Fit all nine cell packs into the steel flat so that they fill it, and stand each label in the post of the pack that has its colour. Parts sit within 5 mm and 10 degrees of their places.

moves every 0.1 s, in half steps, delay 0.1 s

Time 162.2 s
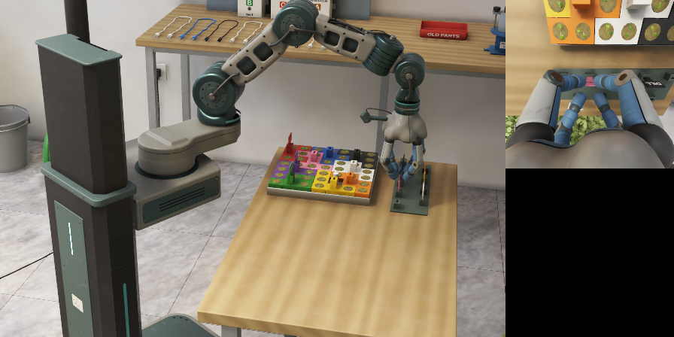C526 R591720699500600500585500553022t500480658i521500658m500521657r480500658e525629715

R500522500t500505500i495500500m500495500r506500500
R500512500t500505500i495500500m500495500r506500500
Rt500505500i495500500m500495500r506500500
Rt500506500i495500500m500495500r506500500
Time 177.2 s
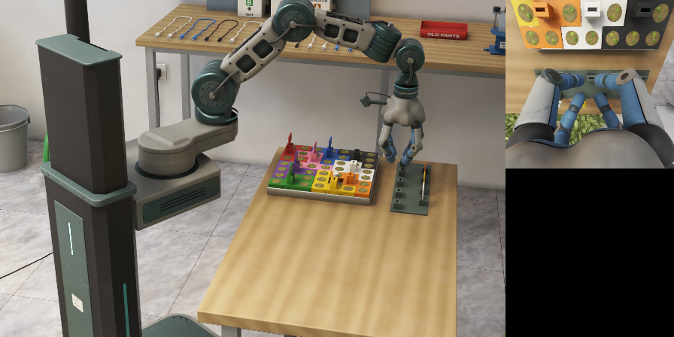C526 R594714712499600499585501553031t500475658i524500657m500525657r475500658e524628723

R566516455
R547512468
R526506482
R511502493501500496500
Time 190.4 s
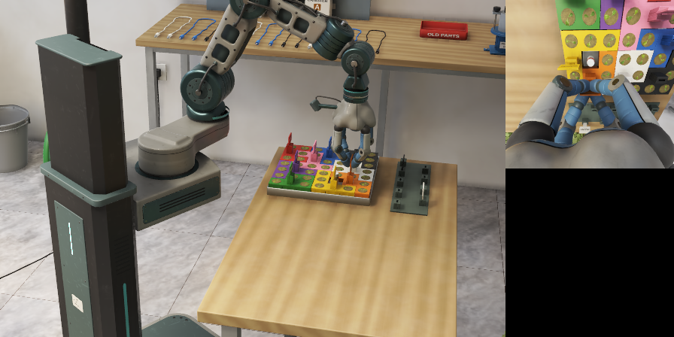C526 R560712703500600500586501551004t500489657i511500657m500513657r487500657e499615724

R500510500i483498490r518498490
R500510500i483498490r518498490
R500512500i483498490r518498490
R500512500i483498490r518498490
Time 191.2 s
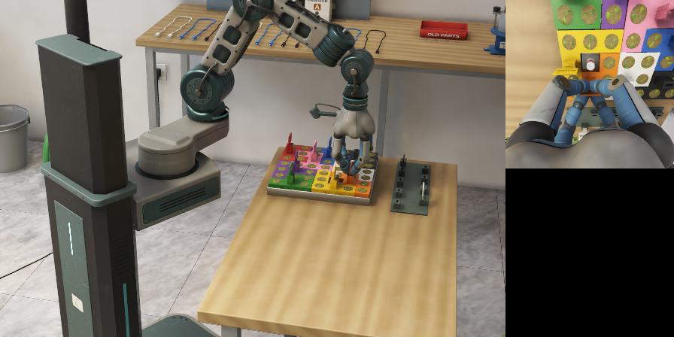C526 R560717703500600500586501551004t500489657i511500657m500513657r487500657e501616723

Ri483498490r518498490
Ri483498490r518498490
Rt500507497i490499495m500491496r510499495
Rt500501500i499500500m500499500r501500500
R500498500t500498500i502500500m500502500r498500500
R500496500t500496499i504500499m500504499r496500499
R500490500t500490499i509500499m500509499r491500499
R500480500t500486499i513500499m500513499r488500499
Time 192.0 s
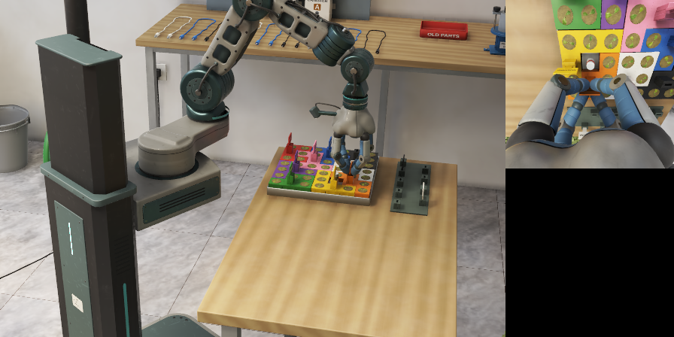C526 R560716703500600500586500551014t500484657i516500657m500517657r483500657e500616723

R503468502t500490500i509500500m500508500r492500500
R512458507t500496501i505500501m500503501
R530460521i501500501r500500501
R553478536500498500500
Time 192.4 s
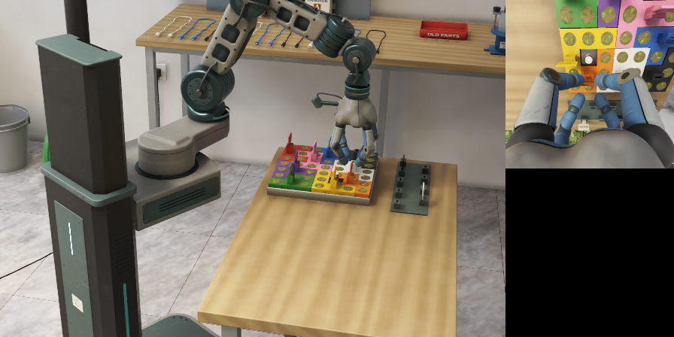C526 R562709704500600499586500551032t500474657i525500657m500525657r475500657e499615724

R573498549t500501500
R586514559
R592522561
R592528564501498498500
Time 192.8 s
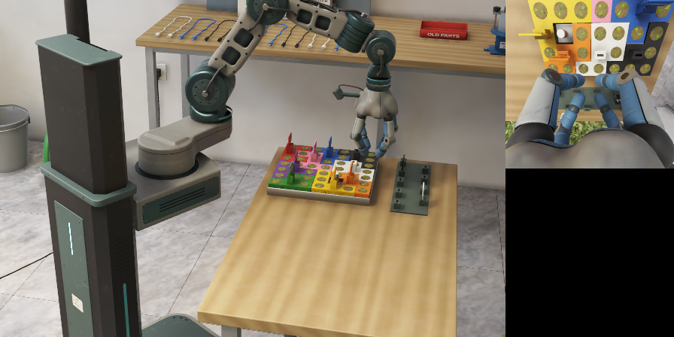C526 R577709715499600499585501552030t500475658i525500657m500525658r475500658e508619726

R587532560
R578532553
R560528540
R536518523
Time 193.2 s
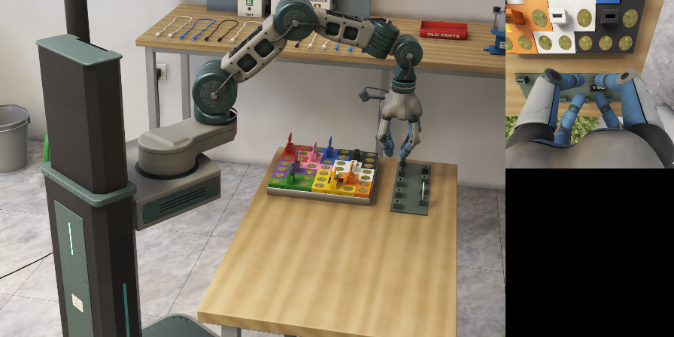C526 R596716728499600499585501553030t500475658i525500657m500525658r475500658e527631728

R515508509
R506502502
hold
hold
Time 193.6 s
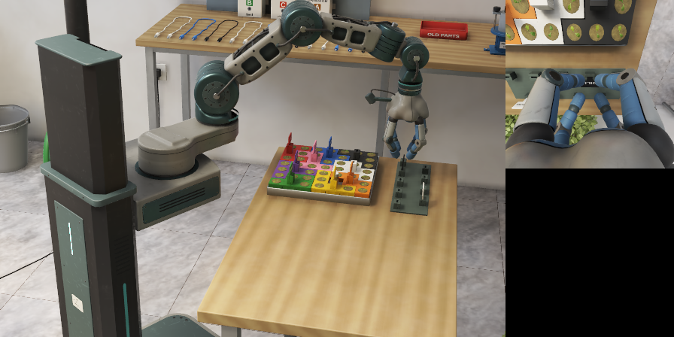C526 R598717729500600500585500553030t500475658i525500657m500525658r475500658e528633729

hold
R500516500t500505500i495500500m500495500r506500500
R500532500
R500534500t500506500i495500500m500495500r506500500
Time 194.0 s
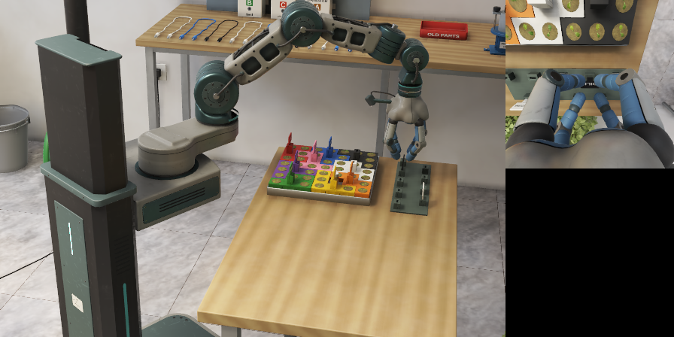C526 R598719729500600500585500553026t500478658i523500658m500523658r478500658e528633729

R500524500501500498500t500506500i495500500m500495500r506500500
R498514499t500506500i495500500m500495500r506500500
Rt500506500i495500500m500495500r506500500
Rt500506500i495500500m500495500r506500500
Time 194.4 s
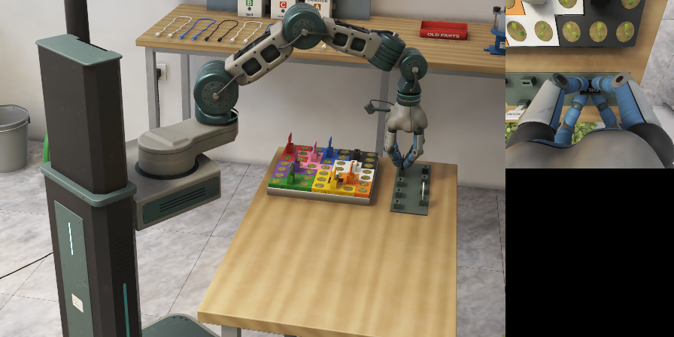C526 R598724729500600500585499553011t500486658i516500658m500516658r485500658e529635728

Rt500501500i495500500m500495500r501500500
Rt500500499i495500500m500497500r501500499
R500498503t500505498i496500498m500496498r507500497
R499490502t500510495i491500494m500490494r514500493
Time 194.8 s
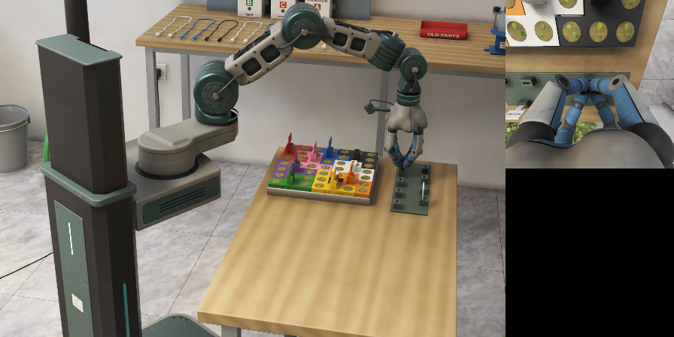C526 R598724729501600500585499553008t500486658i513500658m500514659r486500659e529635728

R500478500t500514493i484500490m500483490r520500489e495500504
R500456500t500514492i482500489m500481489r521500488
R495440504t500513493i483500490m500483490
R481434505
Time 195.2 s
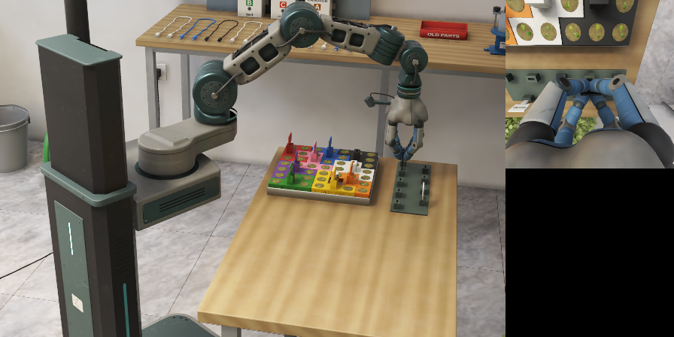C526 R597715729501600500585499553004t500489657i512500657m500512657r488500658e527632729

R463440512
R437460522
R417482529
R407496531
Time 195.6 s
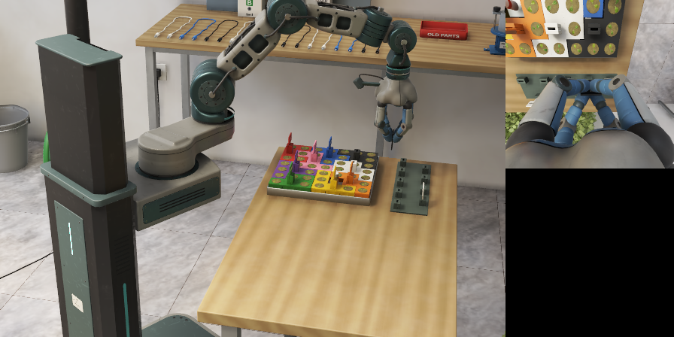C526 R585707733501600500585499553004t500489657i512500657m500512657r488500658e515623732

R410502531
R425508525
R442510519
R467508510
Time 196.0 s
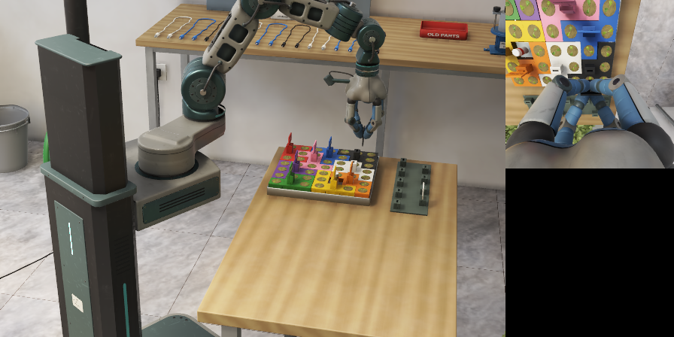C526 R569708738501600500585499553004t500489657i512500657m500512657r488500658e501617736

R486504505
hold
hold
hold
R501502498
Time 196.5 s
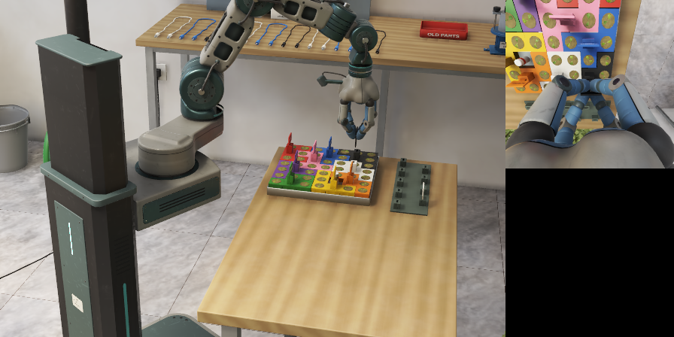C526 R568709739501600500585499553004t500489657i512500657m500512657r488500658e500617737

R505504496499500502500
R506506495
R505508496
R502510497
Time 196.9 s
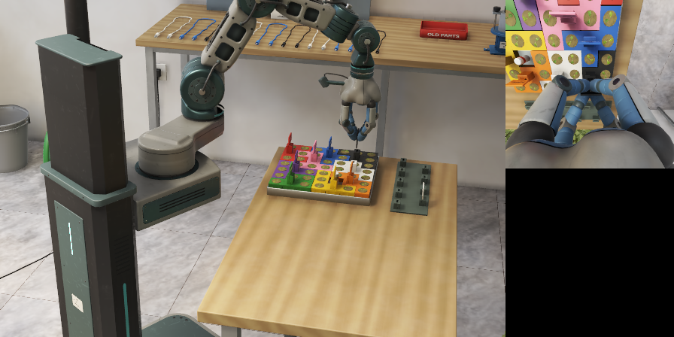C526 R569710738500600500585500553004t500489657i512500657m500512657r488500658e502618736

R501512498
R500512500
R500512500
R500512500i484499491m499483490r520499489
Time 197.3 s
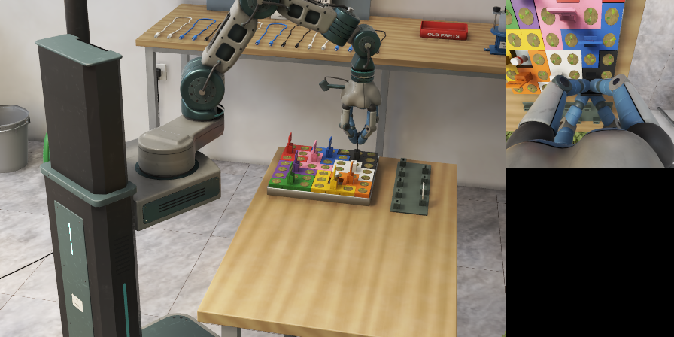C526 R569712738500600500585500553004t500489657i512500657m500512657r488500658e502618736

R500512500i484499491m499483490r520499489
R500512500i484499491m499483490r520499489
R500510500i483499490m499483490r520499488
R500510500i483499490m499483490r520499488
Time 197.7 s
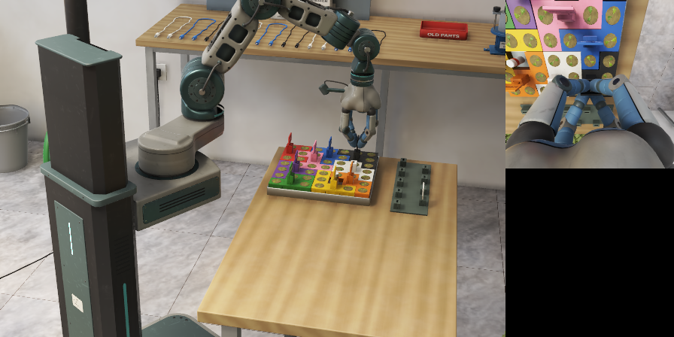C526 R569715738500600500585500553004t500489657i512500657m500512657r488500658e503619737

R500512500i484499491m499483490r520499489
R500512500i484499491m499483490r520499489
R500508500i483499491m499483490r520499489
Ri483498490m499483490r520498488
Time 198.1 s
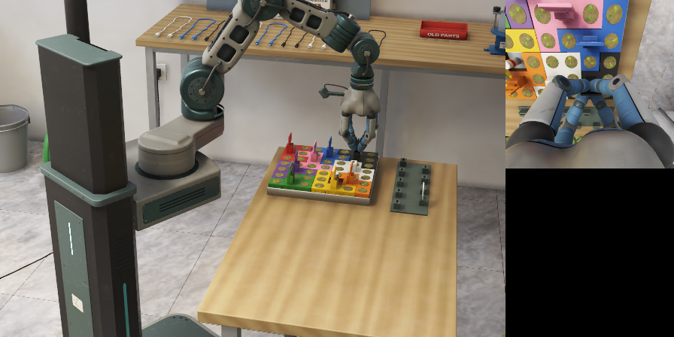C526 R569717738500600500585500553004t500489657i512500657m500512657r488500658e504619737

Ri484498490m499483490r520498488
Ri484498490m499483490r520498488
Ri484498490m499483490r520498488
Rt500507497i491499495m499490495r511499494
R500498500t500501500i499500500m500499500r501500500
Rt500498500i502500500m500502500r498500500
R500496500t500496500i504500500m500504500r496500500
R500490500t500491499i509500499m500509499r490500499
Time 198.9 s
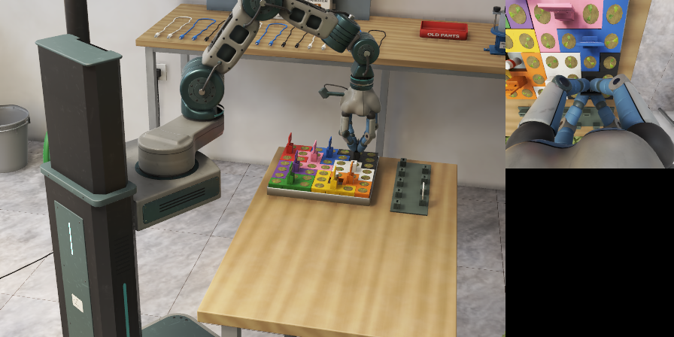C526 R569717738500600500585500553007t500487658i513500657m500513658r487500659e504619737

R500482500t500487499i514500500m500513499r487500498
R501470498t500491499i509500500m500509500r491500499
R504456495t500496500i504500500m500504500
R511454483r500500501
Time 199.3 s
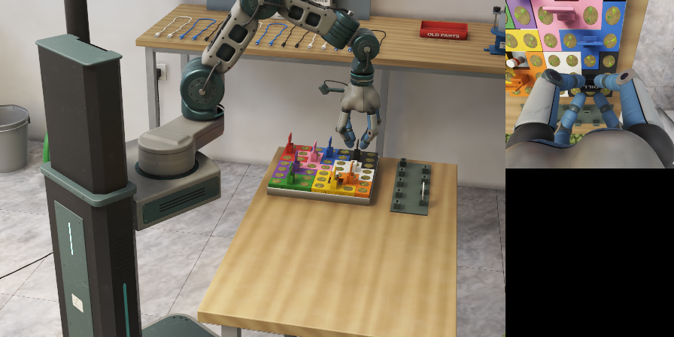C526 R569713738500600500585500553030t500475657i525500657m500524657r475500657e503618736

R523472464i499500500r501500500
R537490445t500501500
R551502428
R557508417e554524461
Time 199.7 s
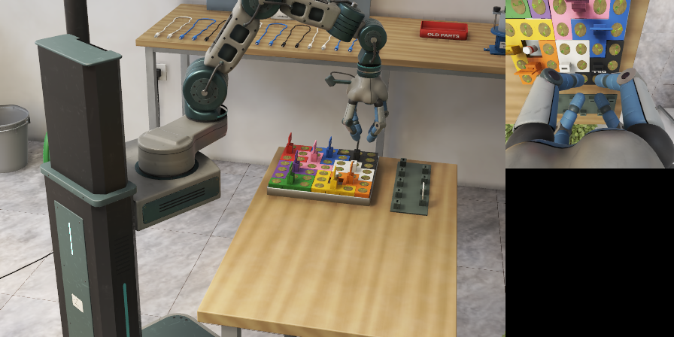C526 R573707731500600500585500553031t500475657i525500657m500525657r475500658e505618733

R559514411e557530456
R559518411e561532451
R562522411
R562526411
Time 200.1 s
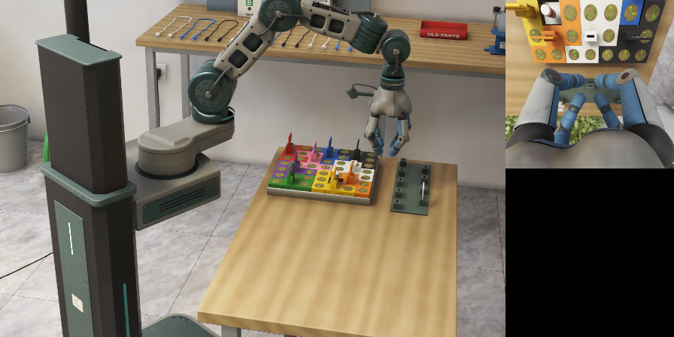C526 R585709714499600500585501553030t500476657i524500657m500525657r476500657e517624724

R560526413
R555524419
R547522430
R535518449
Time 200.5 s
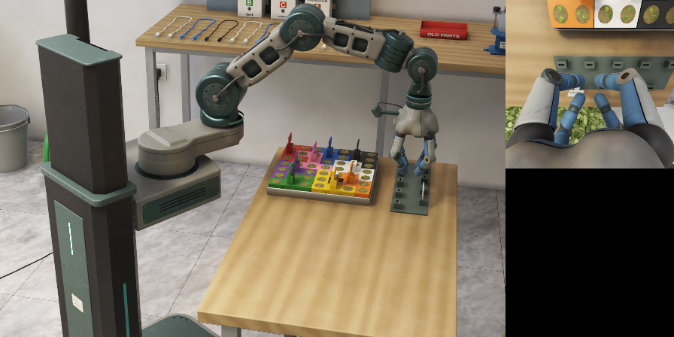C526 R598714696499600500585501553030t500476657i524500657m500525657r476500657e530632712

R521510470
R510504487
hold
R501500498
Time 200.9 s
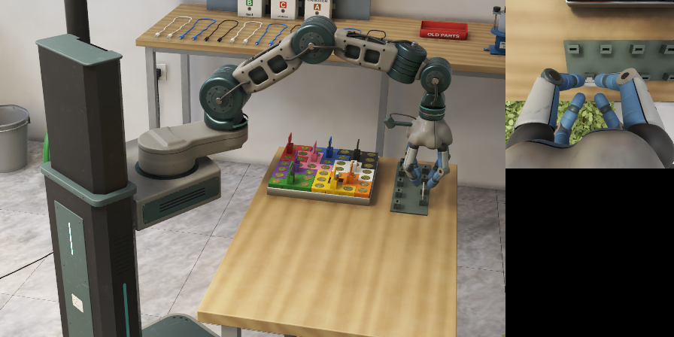C526 R603717688500600500585500553030t500476657i524500657m500525657r476500657e535636706

hold
R500500500
R500502500t500504500i497500500m500496500r504500500
R500516500i496500500r505500500
R500530500t500504500
R499532502t500504500i496500500m500496500r505500500
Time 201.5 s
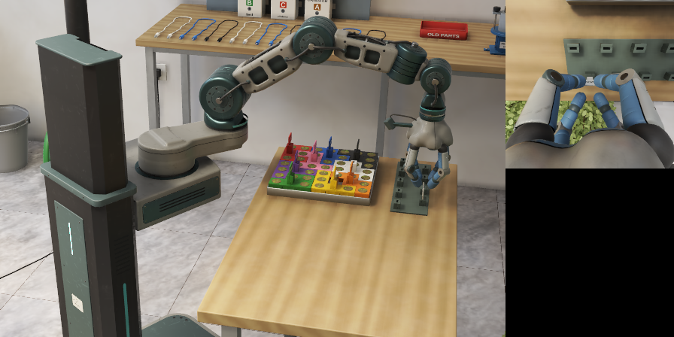C526 R604719688500600500585500553024t500479657i522500657m500522657r479500657e536638706

R500526500501500498500t500504500i496500500m500496500r505500500
R500516500t500504500m500496500r505500500
Rt500504500i496500500m500496500r505500500
Rt500504500i496500500m500496500r505500500
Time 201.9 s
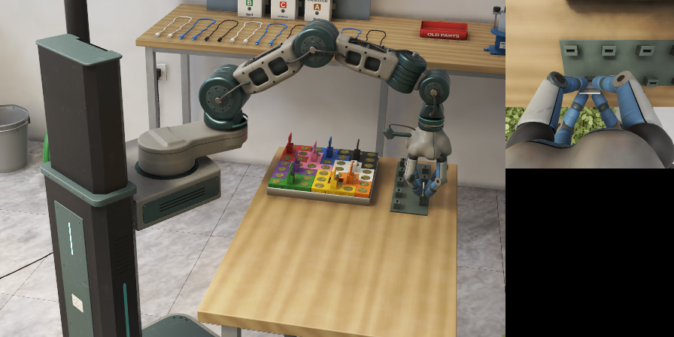C526 R604724688500600500585500553016t500483657i518500657m500518657r484500657e536639705

Rt500505500i496500500m500496500r505500500
Rt500499500i496500500m500496500r500500499
Ri496500500m500496500r499500499
R499492502t500503499i498500499m500498499r505500498
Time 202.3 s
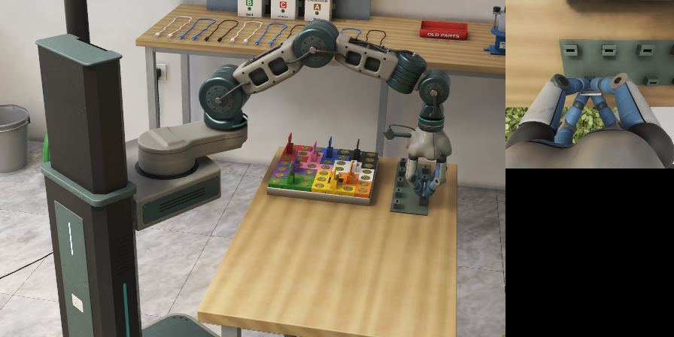C526 R604724688500600500585499553009t500486658i514500657m500514657r487500658e536638705

R500480500t500509497i492500495m500491495r513500495
R500460500t500513494i485500491m500485491r519500491
R496442502t500513493i483500490m500483490r519500489
R486432512
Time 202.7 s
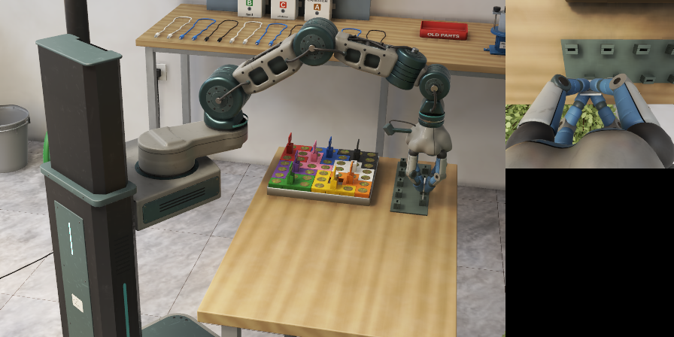C526 R604718688500600500585499553005t500488657i512500656m500512656r489500657e535636706

R473434522
R455454538m500485491e456466537
R438474553
R425490563
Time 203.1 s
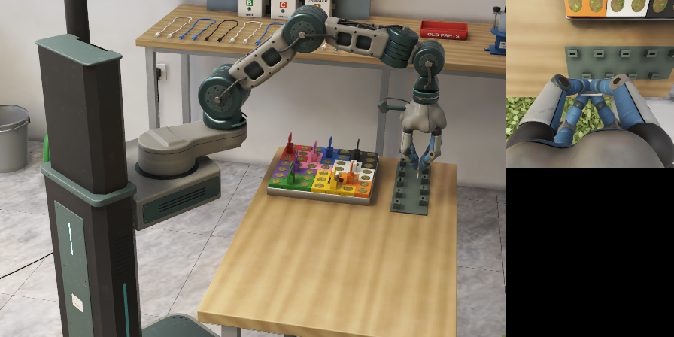C526 R598707692501600500585499553004t500488657i512500656m500512656r489500657e529630710

R421498565499500502500
R421504565i486501492m501486492r518501489
R422506568
R422506564
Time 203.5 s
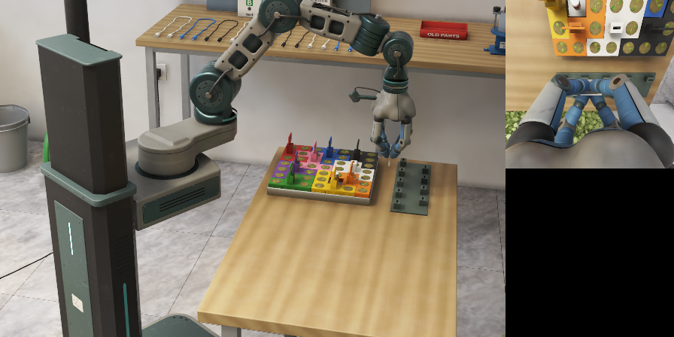C526 R582706706501600500585499553004t500488657i512500656m500512656r489500657e514621721

R425508561
R438508550
R455506538
R476504522i486501492m501486492r519501489
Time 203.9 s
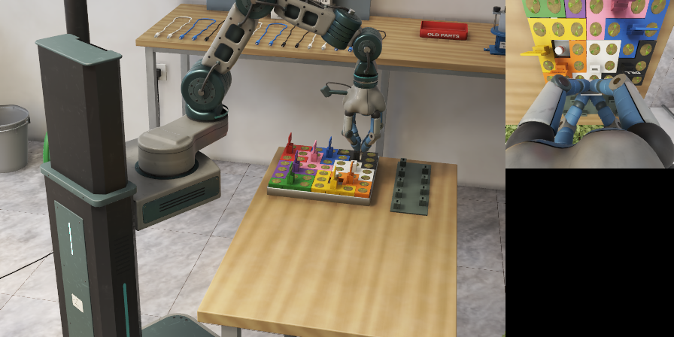C526 R567708718501600500585499553004t500488657i512500656m500512656r489500657e500616729

R491502508
R497502500
Ri486501492m501486492r519501488
R500500500i487501492m501487492r519501488
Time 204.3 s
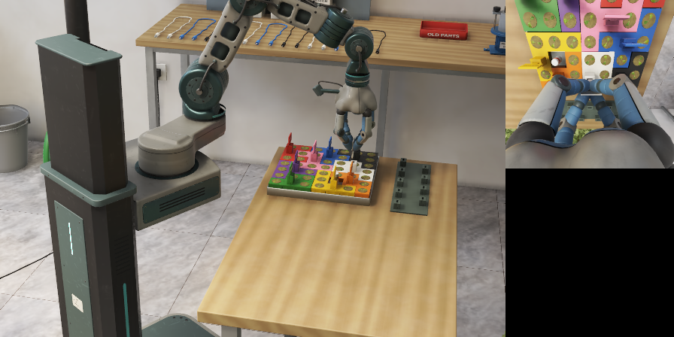C526 R563709721500600500585500553004t500488657i512500656m500512656r489500657e497615731

Ri487501492m501487492r519501488
Ri487501493m501487493r519501489
R501502498i487501493m501487493r519501489
R504504498501500498500i487502493m501487493r519501488
R506506495504498498500i487502493m502487493r519502488
R505508496i487502493m502487493r519502488
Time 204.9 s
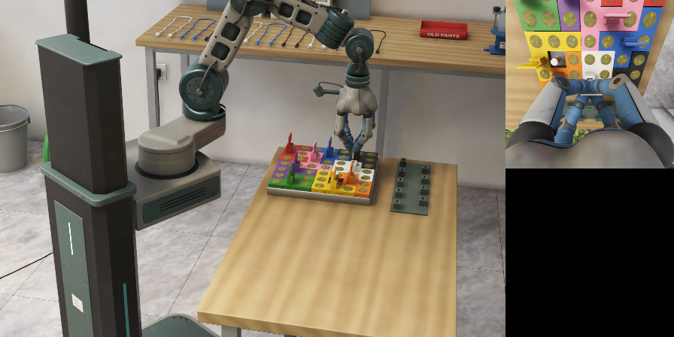C526 R564709721501600501585499553004t500488657i512500656m500512656r489500657e498615730

R504510498i487502493m502487493r519502488
R502512501i487502493m502487493r519502488
R500512500i487502493m502487493r520502488
R498512499i487502493m502487493r520502488
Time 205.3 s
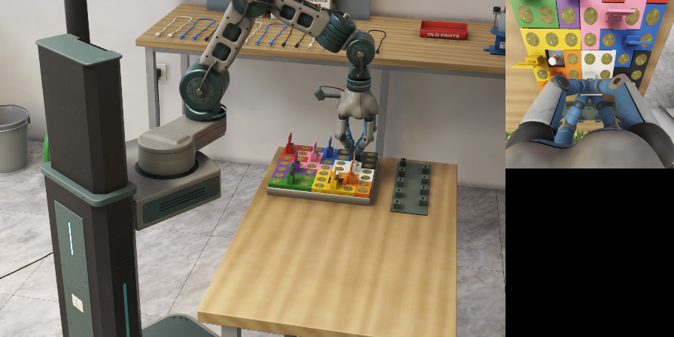C526 R565712721501600502584498553004t500488657i512500656m500512656r489500657e499615729

R498512499i487502493m502487493r520502488
R500512500i488502493m502487493r520502488
R500512500i488502493m502487493r520502488
R500512500i488502493m502487493r520502488
